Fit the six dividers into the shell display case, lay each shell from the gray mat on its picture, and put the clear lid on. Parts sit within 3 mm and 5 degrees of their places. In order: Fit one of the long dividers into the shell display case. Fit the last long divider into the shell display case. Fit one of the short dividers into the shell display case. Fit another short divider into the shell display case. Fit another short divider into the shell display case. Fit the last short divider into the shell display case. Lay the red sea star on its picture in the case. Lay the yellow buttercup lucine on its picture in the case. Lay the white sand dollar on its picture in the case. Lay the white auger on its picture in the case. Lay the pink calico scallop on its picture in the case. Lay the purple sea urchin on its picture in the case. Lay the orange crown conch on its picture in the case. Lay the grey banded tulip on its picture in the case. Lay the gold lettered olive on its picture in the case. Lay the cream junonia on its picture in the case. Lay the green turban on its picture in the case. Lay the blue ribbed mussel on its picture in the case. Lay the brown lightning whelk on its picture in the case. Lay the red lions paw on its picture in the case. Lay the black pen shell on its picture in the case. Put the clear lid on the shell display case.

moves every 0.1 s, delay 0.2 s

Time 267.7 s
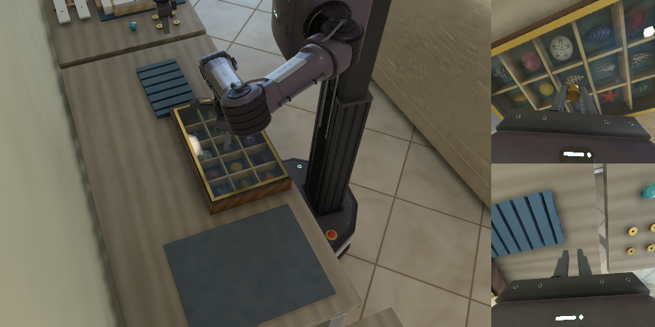C552 R425767615500600500470500595016e482678658 L484781500502600500504500600025e501683435

L501500500
L502501499500500501500
L502501499500500502500
L502501499
L502501499
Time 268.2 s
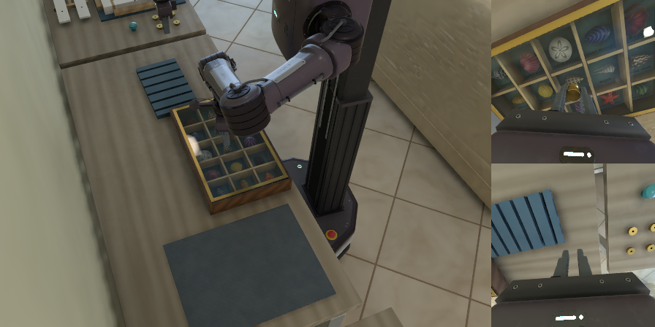C552 R425767615500600500470500595016e482678658 L484783500502600500504500600025e500684435

L502500500
L502500500
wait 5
L501498499
hold
hold
hold
L501500500500500500517
hold
hold
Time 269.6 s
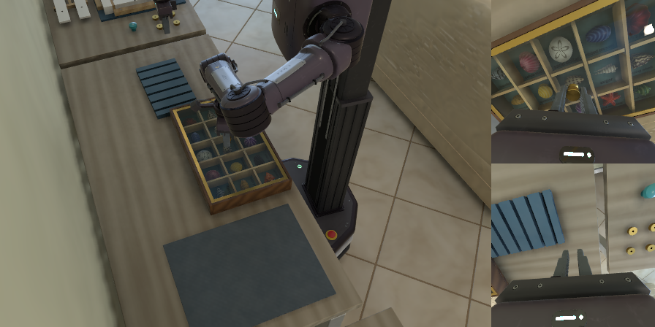C552 R425767615500600500470500595016e482678658 L484784500501600500504500600025e501684435

hold
hold
hold
L502496499
L502490499
L501481497
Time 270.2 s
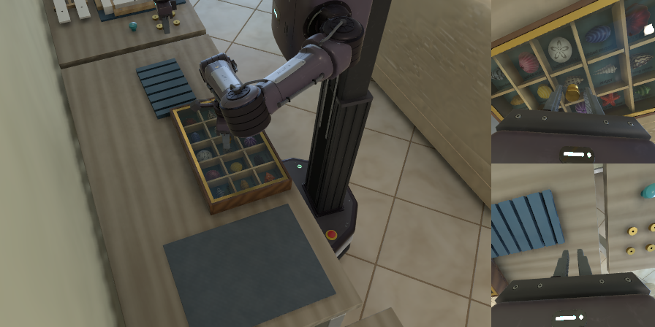C552 R425767615500600500470500595016e482678658 L484784500501600500504500600042e500684435

L501468493501500501500e507476492
L502460483e515464487
L503459465500500500500e530462477
L503464450e546465469
L503473442e555478468
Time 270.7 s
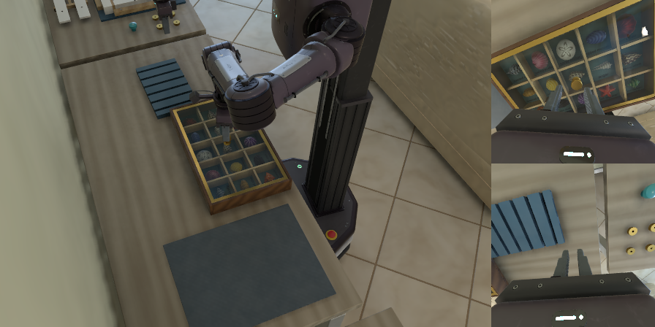C552 R425767615500600500470500595016e482678658 L484771497500600500504500600042e505674431

L503482439e556494472
L503491440e552503478
L503498444
L503500455
L502499468
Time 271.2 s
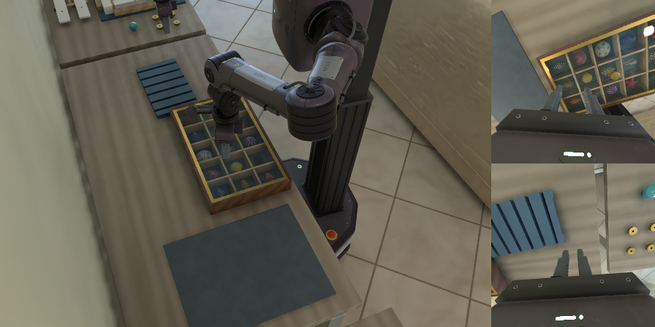C552 R425767615500600500470500595016e482678658 L486757466500600501504499600042e535665416

L501499482
L501500492
hold
hold
hold
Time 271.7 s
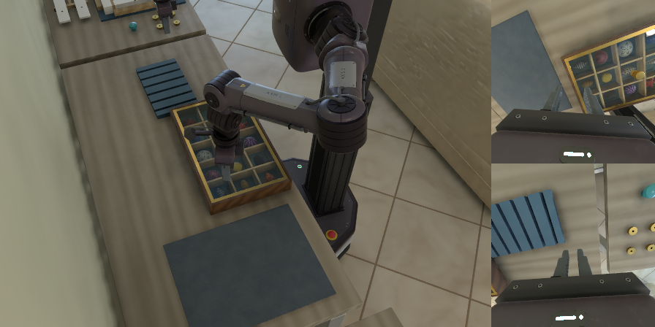C552 R425767615500600500470500595016e482678658 L487757450500600500504500600042e547668413

hold
hold
hold
hold
hold
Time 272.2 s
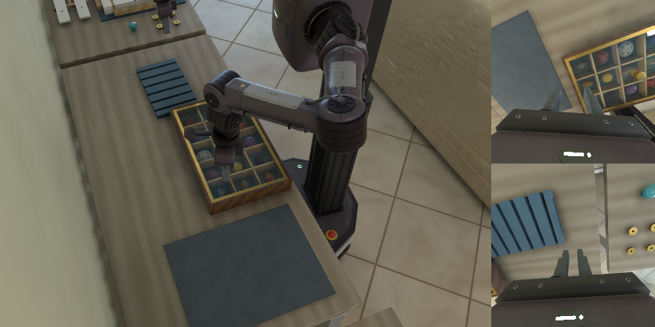C552 R425767615500600500470500595016e482678658 L487758450500600500504500600042e547668413

hold
hold
hold
hold
hold
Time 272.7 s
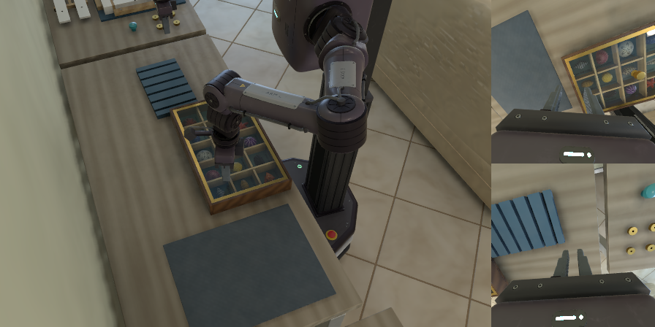C552 R425767615500600500470500595016e482678658 L487758450500600500504500600042e547668413

done
